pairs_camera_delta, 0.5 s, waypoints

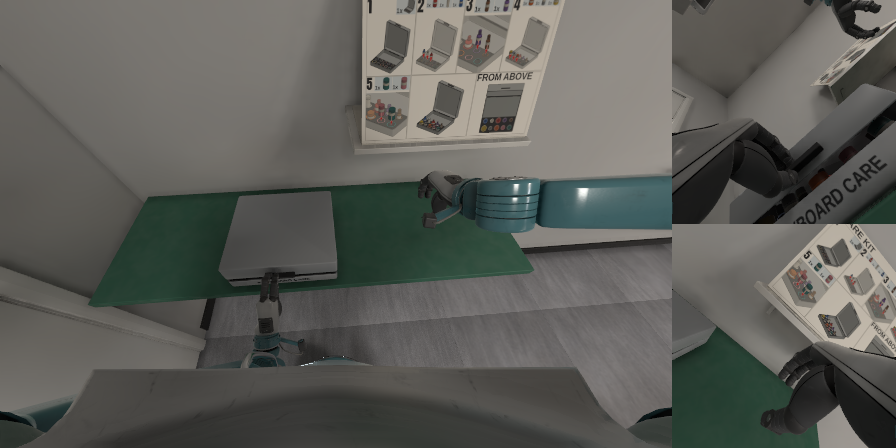R 211 -42 523, 0 41 91, -1 -91 41, 49, tips 15 15 125, 21 79 125, 4 79 125. L -170 150 617, -7 -71 70, 2 70 71, 4, tips 15 -37 123, 21 -55 125, 5 -56 124. Base. Camera 662, 0 -59 -81

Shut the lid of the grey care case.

R: position x=+0 y=+0 z=+0 thumb thumb_x=+0 thumb_y=+0 thumb_z=+0 index index_x=+0 index_y=+0 index_z=+0 middle middle_x=+0 middle_y=+0 middle_z=+0 | L: position x=-1 y=+2 z=+4 rotation rx=+0.5 ry=-0.1 rz=-0.2 grip=-4 thumb thumb_x=+0 thumb_y=-13 thumb_z=-5 index index_x=-1 index_y=+7 index_z=-3 middle middle_x=+0 middle_y=+1 middle_z=+0
